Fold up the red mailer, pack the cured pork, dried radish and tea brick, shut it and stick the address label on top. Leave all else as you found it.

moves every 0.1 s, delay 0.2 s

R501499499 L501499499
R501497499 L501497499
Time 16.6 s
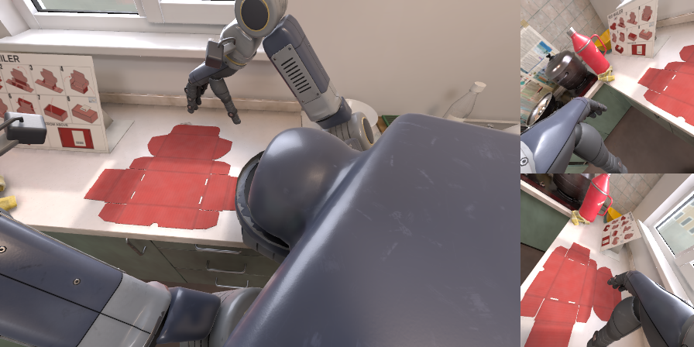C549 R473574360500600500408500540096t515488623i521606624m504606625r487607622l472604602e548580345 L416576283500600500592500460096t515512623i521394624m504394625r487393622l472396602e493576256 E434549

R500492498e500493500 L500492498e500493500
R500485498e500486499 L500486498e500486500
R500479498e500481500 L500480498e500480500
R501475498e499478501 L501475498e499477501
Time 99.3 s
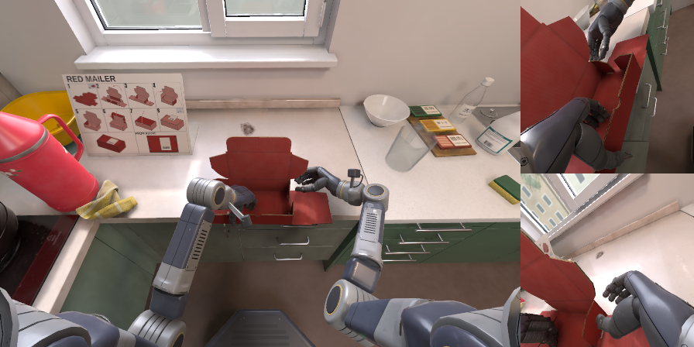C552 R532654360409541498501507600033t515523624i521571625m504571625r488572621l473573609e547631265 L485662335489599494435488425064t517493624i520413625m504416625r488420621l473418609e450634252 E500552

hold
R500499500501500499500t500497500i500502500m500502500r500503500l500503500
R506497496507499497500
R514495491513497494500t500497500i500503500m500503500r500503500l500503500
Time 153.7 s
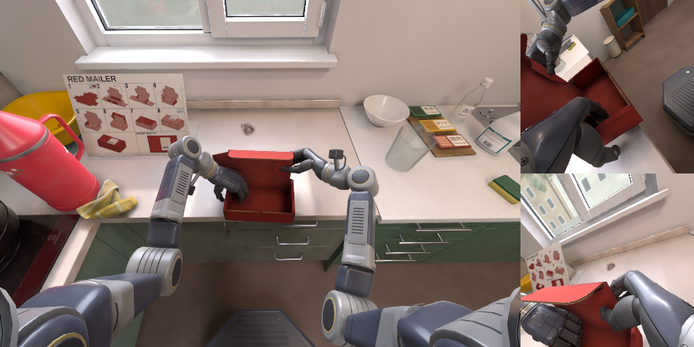C552 R518634362412547505505500600005t515540623i521560624m504560624r488559622l473560609e545632261 L475663349497600497400497505045t515483624i521423626m504423625r487423621l473421609e445624282 E500552

R500501498t500501500i500501500m500501500r500500499 Li501500500
R500501498t500499500i500502500m500502500r500502500l500502500
R502501497t500501499i500499500m500501500r500499500l500501500
R510501496498500500500t500499500i500501500m500501500r501500500l500502500
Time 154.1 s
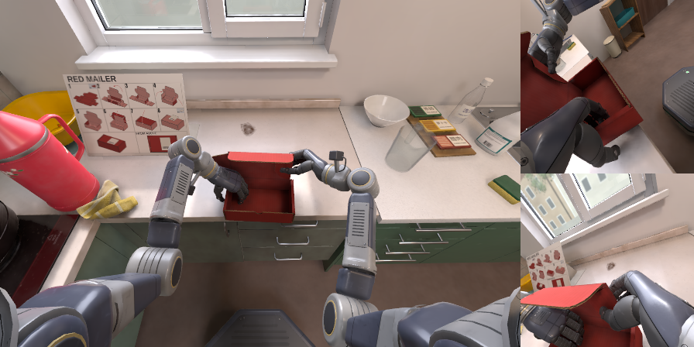C552 R518634361412547505505500600008t515538623i521561624m504562624r487561622l473561609e545632260 L475663349497600497400497505045t515483624i521423625m504423625r487423621l473421609e445624282 E500552

R520501495496500499500t500498500i500502500m500503500r500502499l500503500
R531500497495500495500t500487500i500511500m500510500r500511499l500512500
R537500500496500490500t501484500i500512500m500511500r500511498l500510500
R524499501498500492500t501488501m500507500r500507499l500508500
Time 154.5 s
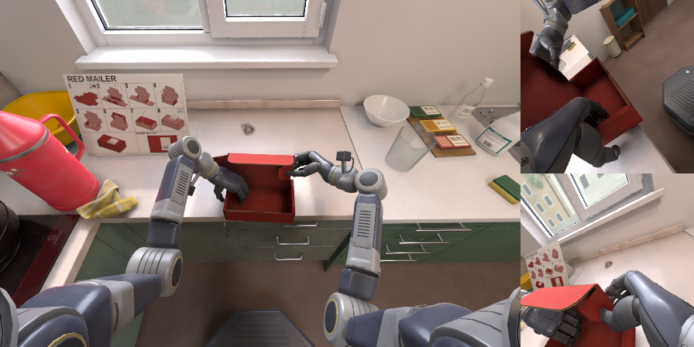C552 R526634359414550502505504600019t514533623i521566625m504567625r487566622l473567610e546632262 L475663349497600498400497505045t515483624i521423625m504423625r487423621l473421609e446624282 E500552

R508500501t500496501i500501501m500500501r500501500
Ri500497500r500498500l500501500 Li500499500
Ri500497500m500498500
Rr500499500
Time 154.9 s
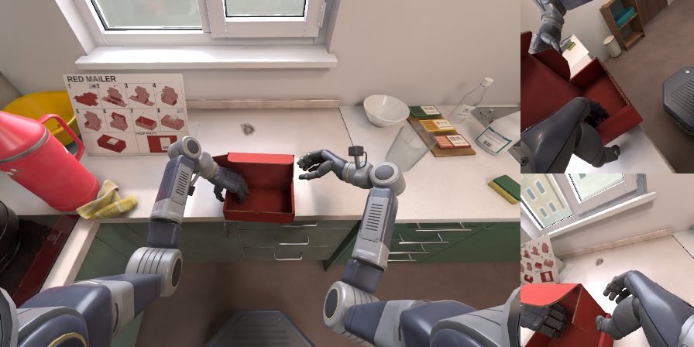C552 R532634359417556502506505600036t515522624i521573625m504573626r488573621l473574610e546631265 L475663349497600497400497505045t515483624i521423625m504423625r487423621l473421609e445624282 E500552

R501501499500499499500t500497500i500502500m500502500r500502500l500503500 L500510496
R504502491501496495500 L499498492
R507502483502494492500t500495500i500505500m500505500r500505500l500504500 L498484487
R509502479502493491500 L498470485m500489501
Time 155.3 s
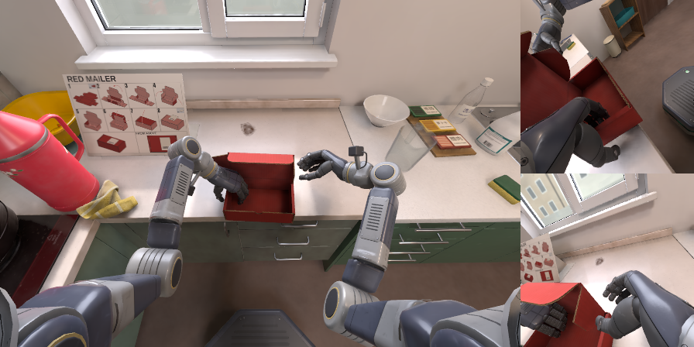C552 R533635357419559500503505600038t515520624i521573625m504574625r488574621l473577610e547631264 L475662347496600497400496505048t515483624i521423625m502417628r487423621l473421609e445624281 E500552

R510501477502493491500t500495500i500505500m500505500r500505500l500504500 L496461486499499501500t500499500i500502500m501494497r500501500l500501500
R509502477502493491500l500504500 L493464489498496499500m502498497
R508503479501493490500t500495500i500504500m500504500r500504500l500505500 L488473493497492498500t500496500i500504500m501504497r500504500l500504500
R504503480501493490500i500504500m500503500r500504500 L484485497495487497500m501509499
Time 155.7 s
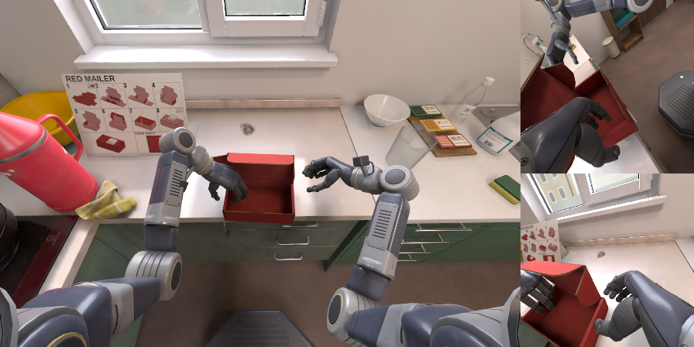C552 R538636347429570494493502600049t515515624i521579625m504579625r488579621l473581610e548632260 L473647342495600495400495503053t515482624i521424625m503404627r487424621l473422609e445625280 E500552

R500503479502493491500t500495500i500504500m500504500r500505500l500504500 L482493499494484496500t500497500i500503500m500511499r500503500l500503500
R499503477502493491500i500504500m500504500r500504500l500503500 L481496498495483495500t500498500m500512500
R498502477501493491500t500495500i500504500m500505500r500504500l500504499 L480496498495482495500m500512500
R498502477501493491500i500504500m500504500r500504500 L480496499495482495500m500511500
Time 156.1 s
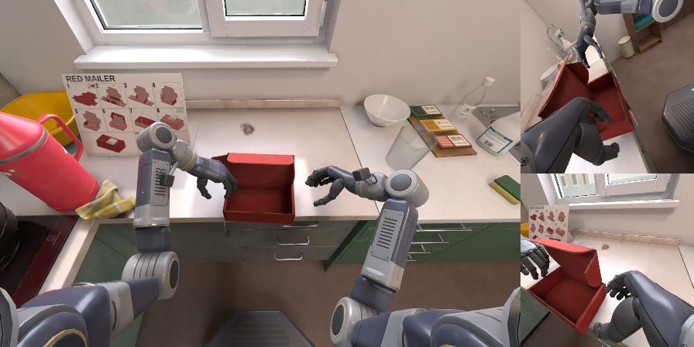C552 R539638337441580489483501599059t514510624i521584625m504584625r487585621l473587610e549633255 L465643340503599487402501480041t515479624i521428625m504417625r487427621l473425609e444625278 E500552

R499502478502493491500t501496500i500504500m500504500r500504500l500502499 L480496499494483495500t500492499i500504500m500499500
R499502479502493491500l500501500 L479496498494483495500t499500500i500501500m500498500
R497502482501493490500 L480496498495483496500t500502500i500499500m500503500
R492502488501494490500t500499500 L480496499495483496500i500498500
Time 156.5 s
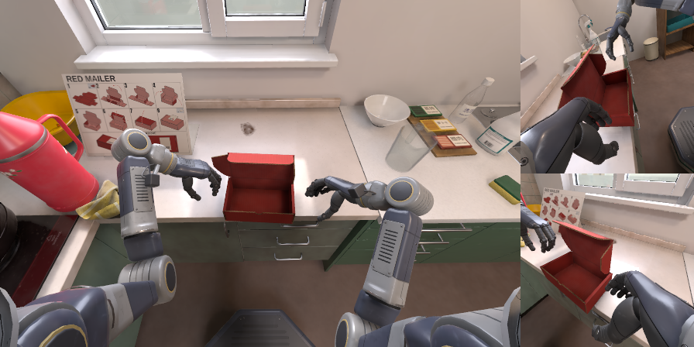C552 R539639328454588486473502596068t515505625i521589625m504589625r487589621l473590609e550634249 L457641340516597481411505454033t515474624i521430625m504422625r487428621l473425609e442627276 E500552

R487502494502494491500l500501500 L484496502495483495500
R483502498502493491500 L493495512495483495500
R481502501502493491500 L502494522495483496500
R480501502502493491500 L507494527494483496500
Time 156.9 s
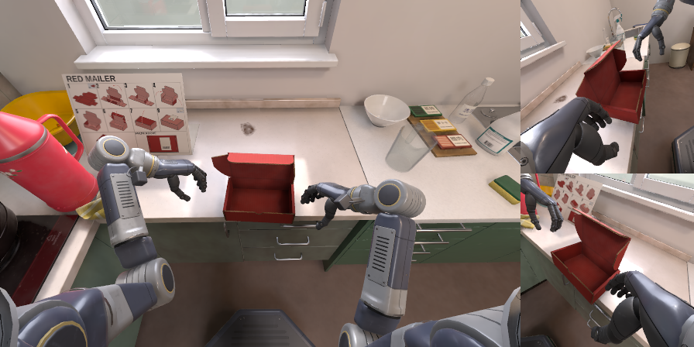C552 R535640325469594484464504593069t515505625i521589625m504589625r487590621l473591609e551634247 L451639343528594479427507432035t515478624i521428625m504428625r487428621l473425609e442627275 E500552

R480501502502493491500 L509494528495482495500
R480501502502494491500 L509494528495482495500
R480501501501494491500 L508494528495482496500
R480501501502493490500 L508494527496483496500
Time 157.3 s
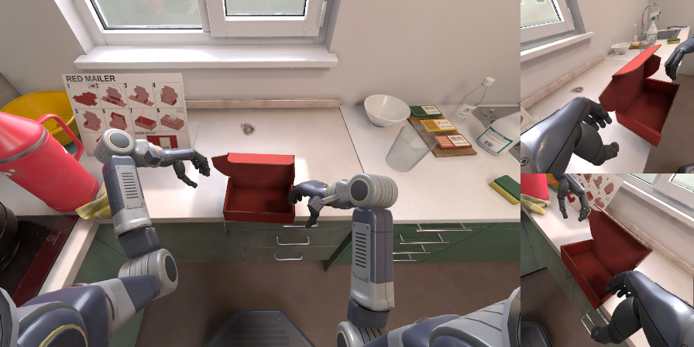C552 R526641326484598484455507589069t515505625i521589625m504589625r487590621l473591609e550634249 L455636355541589480449504414035t515478624i521428625m504428625r487428621l473425609e443624280 E500552

R480501501502493490500 L507494526496483495500
R480501501502493491500 L506495524495482495500
R480501501502494491500 L505496521495482496500
R480501501502494491500 L504498519495483496500
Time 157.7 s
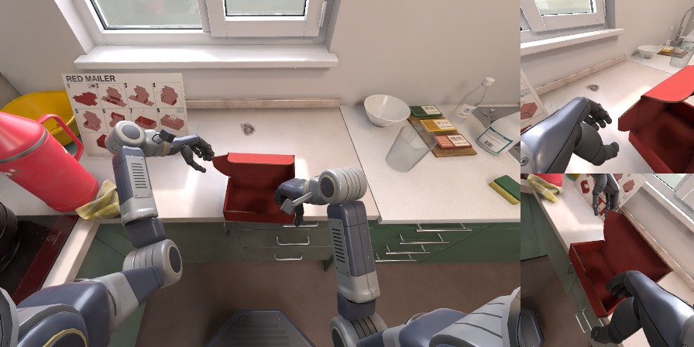C552 R518642327501599486448512584069t515505625i521589625m504589625r487590621l473591609e548633253 L458633368552584486474500404035t515478624i521428625m504428625r487428621l473425609e445622284 E500552

R481505503501494492500 L502498515496485496500
R483517511 L501498508498491497500
R488528516501499499500
R493530512
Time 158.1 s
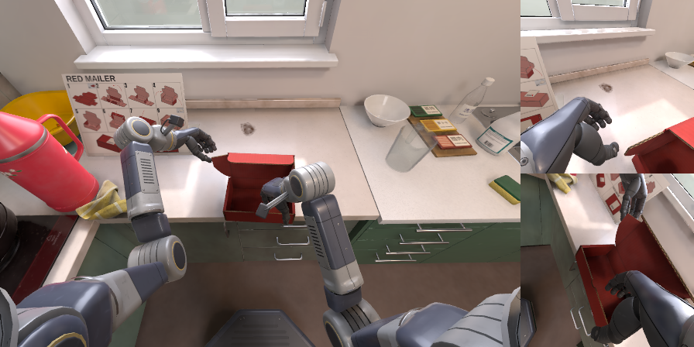C552 R510646330513598488443517580069t515505625i521589625m504589625r487590621l473591609e546632258 L459633375559580492494494400035t515478624i521428625m504428625r487428621l473425609e447621285 E500552

R497527507
R500524504
R501522502
R501519501
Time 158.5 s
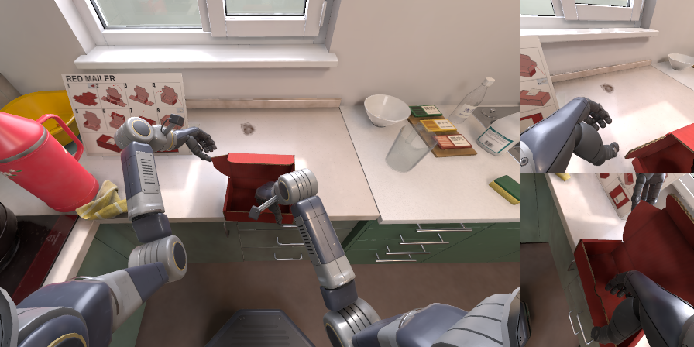C552 R508658334513598488443517580069t515505625i521589625m504589625r487590621l473591609e547633256 L459633375559580492494495400035t515478624i521428625m504428625r487428621l473425609e447622285 E500552

R501514501
R502513499
R503512498i500505500
Ri500506501
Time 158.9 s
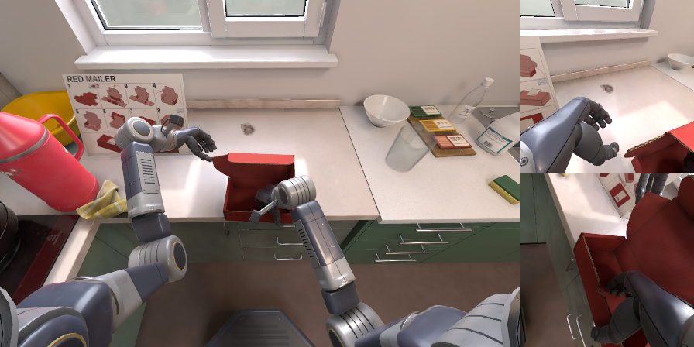C552 R507662336511599491442513581066t515505625i521584625m504587625r487590621l473591609e547633255 L459633375559581492494495400035t515478624i521428625m504428625r487428621l473425609e447622286 E500552

Ri500508501m500503501
Ri500509501m500504501 L503500501500500502500t500502500i500498500m500498500r500498500l500498500
Ri500511500 L512501505501500505500
Ri500512500m500504500 L518503503501500507500
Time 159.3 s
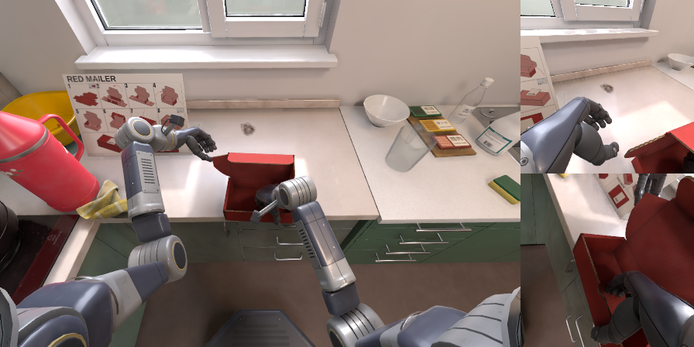C552 R507662336510599492442512581066t515505625i521583626m504588625r487590621l473591609e548633255 L460633375558581492494495400036t515479624i521428625m504428625r487427621l473425609e447622286 E500552

Ri500513499 L511503488
L503502473500500500500
Ri499514499 L502503470499500496500
Ri499515499m499503500 L506504474499500492500
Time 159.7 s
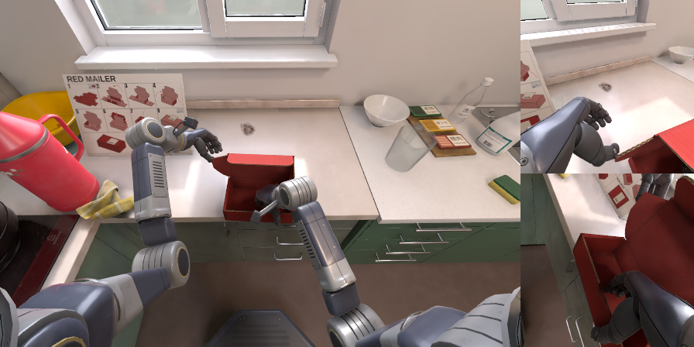C552 R507662336510599492442512581067t515505625i521584625m504589625r487590621l473591609e547633255 L464634371553584493495495400038t515480624i521426625m504426625r487426621l473424609e449625281 E500552

Ri499516499 L510504480499500487500
Ri499517499 L512503486499499483500t502503501
Ri500517498m500501500 L513502492498499482500t503504501
Ri500518498 L514501497498499482500t504505501
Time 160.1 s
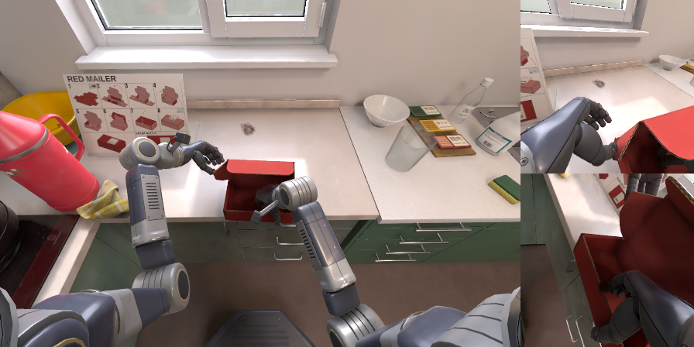C552 R507662336510599492442512581068t515505625i521585626m503591625r487590621l473591609e548633255 L468635362568573493495496400036t513477624i521426625m504426625r487426621l473424609e450629272 E500552

Ri500519498m501499501 L516501500499499482500
Ri500520498m501498501 L519501500500499484500i500501500m500501500r500501500l500501500
Ri500520497 L525500499502500488500t504502500
Ri500521496m500497500 L526500499504500492500t502499500r500504500l500504500
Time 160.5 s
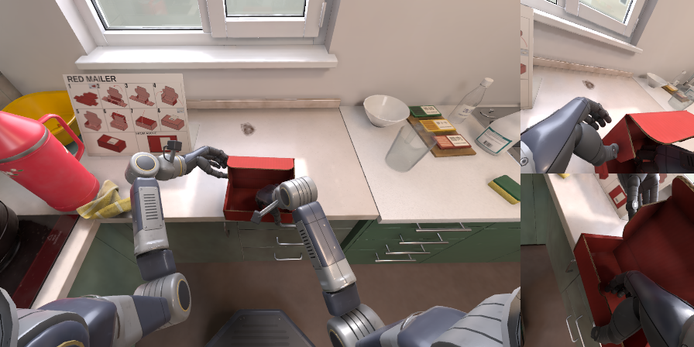C552 R507661336510599492442512581069t515505625i521585626m504592625r487590621l473591609e548633255 L475634361584553493495496400040t514481625i521427625m504426625r487426621l473424609e451630268 E500552

L516500501503499496500t501491499i500504500m500502500r500506500l500506500
Ri500517497m500497500 L505500503
L501500504t500492499r500503500
Ri501509499 L500501504500500500500t500493499i500503499m500502499r500503500l500503500
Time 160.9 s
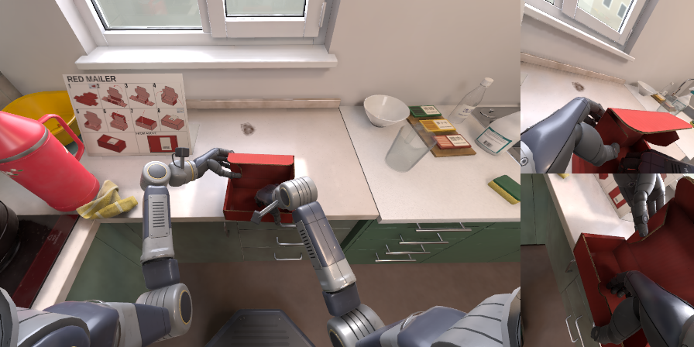C552 R507662337510599492442512581073t515505625i520596624m504590625r487590621l473591609e548633255 L483634361588547495495500400032t516476624i521430625m504428625r487431621l473429609e452631264 E500552

Ri501507499 L500501504m500503499r500503500
Ri501506499 L500501504r500503500l500503500
Ri501504499 L500501504t500494499i500502500m500502500
Ri501503499 L500500504t500493499i500503500
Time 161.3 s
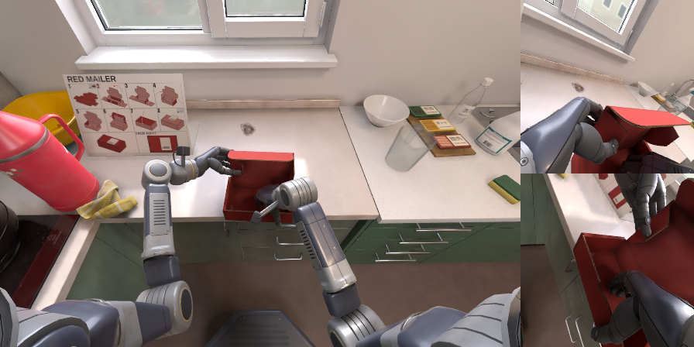C552 R507662337510599493442512581073t515504624i521596625m504588625r487590621l473591609e548633255 L483634362588547495495500400026t516473624i521433625m504431624r487434622l473432609e452631266 E500552

Ri501502500 L500500504m500502500r500502500
Ri501500501m499500501 L500500504t500493498i500504499m500502500r500502500l499502500
Ri500499501m499501501 L500500504t500492498i500504499m500503500r500502500
Ri500498501 L499500503t500492498i500504499r500502500l500502500
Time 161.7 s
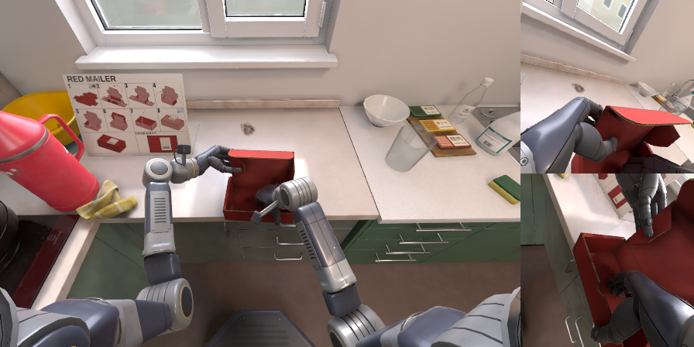C552 R507662337510599493442512581072t515504624i521595625m504587625r487590621l473591609e548633254 L483634363588547495495500400020t516469623i521435625m504433624r487436621l473434609e452631267 E500552

Ri500497500m499502500 L499500502t500492498i500504499m500502500l500502500
Ri501496500m500503500 Lt500492498i499505499m500502500r500502500
Ri501495501 L500500499t500494499m500502500l500502500
Ri501494501m500504500 L500500498m500502500r500502500
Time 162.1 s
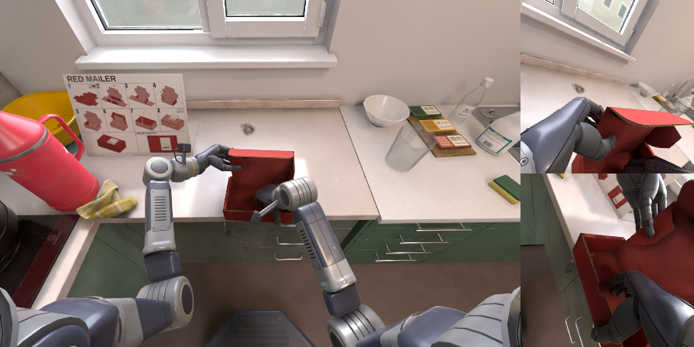C552 R507662337510599493442512581071t515504624i521595624m504586625r487590621l473591609e548633254 L483634364588547495495500400012t516465622i521438624m504436624r487438621l472436609e453630267 E500552

Ri500493501m500504500 L500500497t501495499i500504500m500502500r500502500l500502500
Ri500493501m500504500 L500500497t500497499i500503500m500501500r500501500l500501500
Ri500492502 L500500497t500499500i500500499m500499500r500499500l500499500
Ri500491502 L500500497t500501500i500499499l500499500
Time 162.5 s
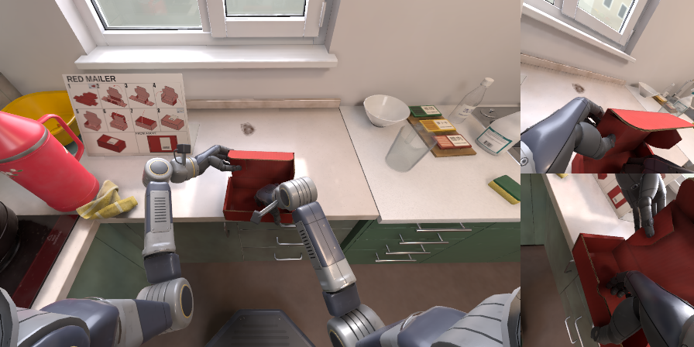C552 R507662337510599493442511581072t515504624i521594624m504589625r487590621l473591609e548633254 L483634363588547496495500400009t516463623i521440625m504438624r487440622l472438609e453631266 E500552

L500500497t500501500i500498500m500497500r500498500l500498500
Rt500507500i500493500m500498500r500495500l500496501 L497500496499500500500i500501500m500499500r500500499l500499500
Rt500517500i500489501m500494500 L488501496497500500500t500500499i500499500m500498500r500499500l500498500
Rt501527497i499483500m500491499 L477501497496500502500t500505500i500495500m500495500r500495500l500494500
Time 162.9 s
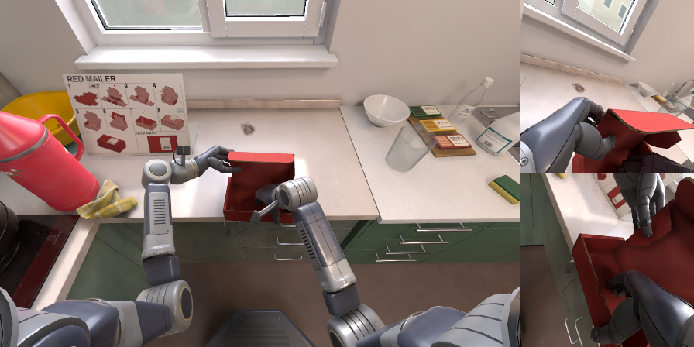C552 R507662337509599493442511581072t515505624i521593625m504591625r487588621l473590609e548633254 L482634361588547495495500400014t515466623i521437624m504436624r487437622l473437609e452631265 E500552

Rt501522498i499484501m500494500 L468500501497500507500t500510500i500491500m500493500r501493499l500490500
Rt500515499i500484501m500497500r500497500l500497500 L468499504499501510500t500511501i500491501m500495501r500491499
Rt499509500i500487501m500500501 L481499503499501507500t500507501i500496501m500497501r500495500
Rt499505500i500489501m500501500
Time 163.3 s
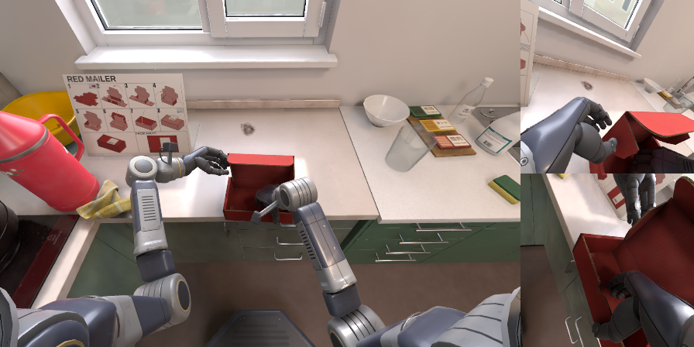C552 R507662337509599493443511581062t517511624i520594625m504583625r487584621l473586610e548633254 L470634362584554493495495400031t515475623i521429625m504430625r488429621l473427609e450630270 E500552

Rt499503500i500491501m500502500
Rt499502500i500492501m500502500
Rt499501500m500502500
Ri500493501
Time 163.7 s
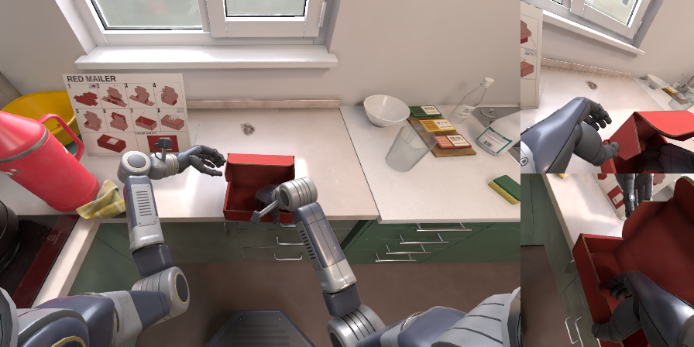C552 R507662337509599493442511581065t517509625i520593625m504585625r488582621l473584610e548633254 L468634362583556492495494400035t515478624i521428625m504429625r488427622l473426609e450629271 E500552

Rt499501500 L500500498503500502500t500503500i500497500m500497500r500498500l500497500
Rt499501500i501494501 L497501492508501508500
Rt498501500 L496503485511501512500t500505500i500496500m500495500r500496500l500495500
Rt498500500 L495503483512501514500m500497500
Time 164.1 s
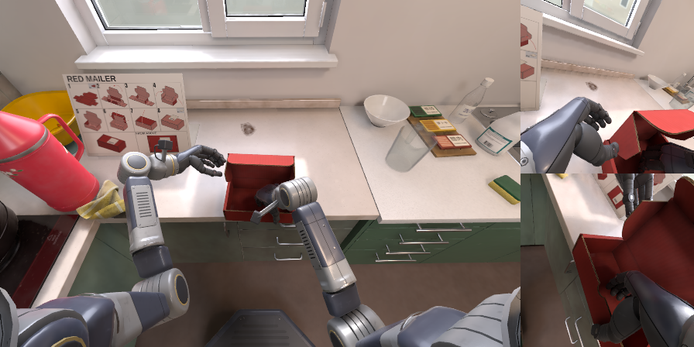C552 R507662337509599493442511581067t517508625i521593625m504586625r488582621l473584610e548633254 L468635360579561495494500400039t515480624i521426625m504426625r488426622l473424609e450630268 E500552

Rm500501500 L495503482512502514500
L495503481512502514500r500499500
L497503480513501514500
L501504480513501514500
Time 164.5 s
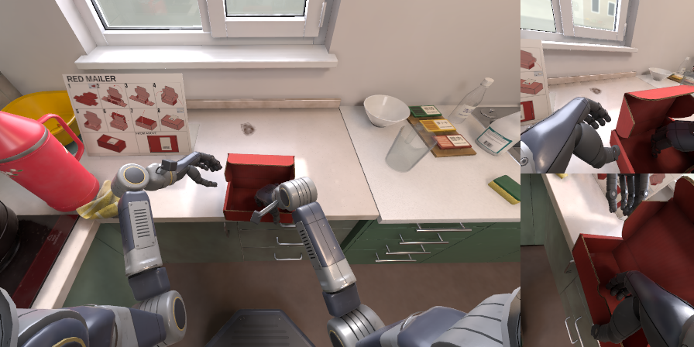C552 R507662337509599493443511581068t516507625i521593625m504587625r488582621l473584610e548633254 L465637353565576507490517402045t515483624i521424625m504423625r487423622l473421609e450633257 E500552

L506505480512502514500
L511505480512502513500
L514505480512502513500
L514505480513501514500
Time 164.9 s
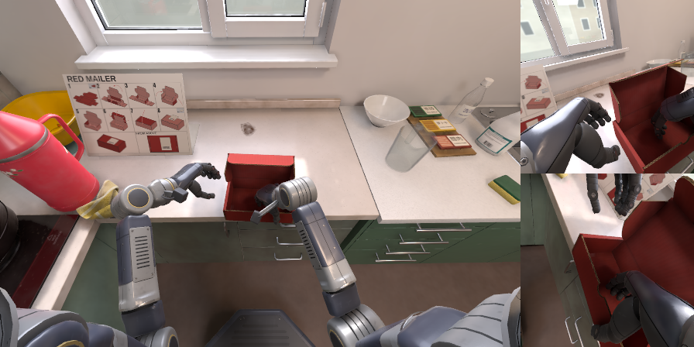C552 R507662337509599493443511581068t516507625i521593625m504587625r488582621l473584610e548633254 L466639345547586521483533407045t515483624i521424625m504423625r487423622l473421609e449634240 E500552

L515506480513501514500
L515506480512502514500
L515508482511501513500
L516511488509501510500
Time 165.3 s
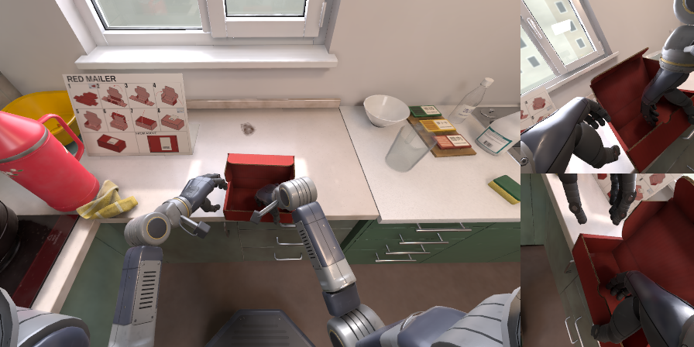C552 R507662337510599493443511581068t516507625i521593625m504587625r488582621l473584610e548633255 L471642336529588537472545415045t515483624i521424625m504423625r487423622l473421609e446631222 E500552

R506508496496499496500 L516516495507501506500
R510501498499497496500 L516521504503501503500
R513496503501496497500 L514520510501500501500
R509495512501497498500i499495500 L508510515500499500500
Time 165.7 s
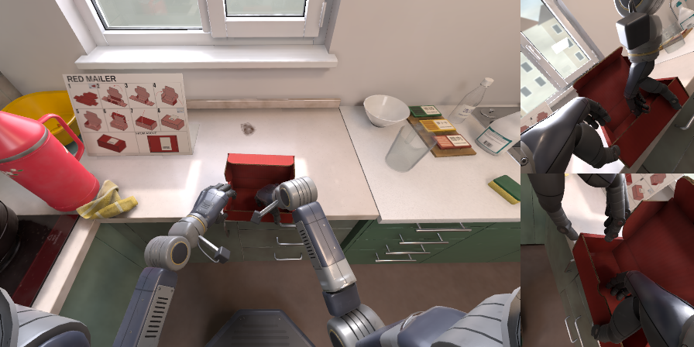C552 R509661336511599493441512580067t516507625i522592625m504587625r488582621l473584610e548633254 L478648334520587546466550420045t515483624i521424625m504423625r487423622l473421609e443628216 E500552

R503496519500497499500t500497500i499501500m500502500r500507500l500505500 L503502517500498500500
R500499520l499507499 L501499518500498500500
R500499520500498500500i500501500m500502500l500505499 L500499518500498500500
R501499520500498500500r500502500 L500500517500497500500
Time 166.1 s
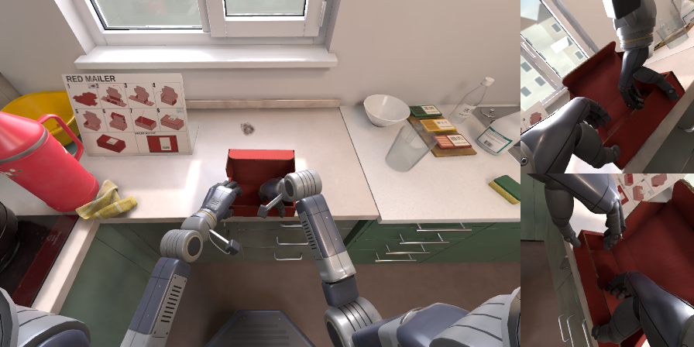C552 R511660343513599495438512578068t515505625i521589626m504588625r487588621l472590609e546632259 L480651341518587546468550420045t515484624i521424625m504423625r487423622l473421609e444631222 E500552

R501500520500498500500 L501500517
R501500520501498500500e491494517 L502499518500498500500
R501499516501498500500 L501499515500498500500
R500499508t499501500 L500499507
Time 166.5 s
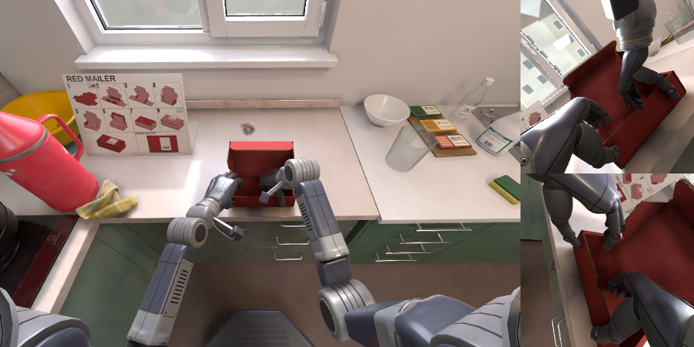C552 R511660353513599495436512576070t516504625i521589626m504589625r487589621l473591609e543630267 L480651350517587547471550418045t515484624i521424625m504423625r487423622l473421609e446633231 E500552

hold
hold
hold
hold
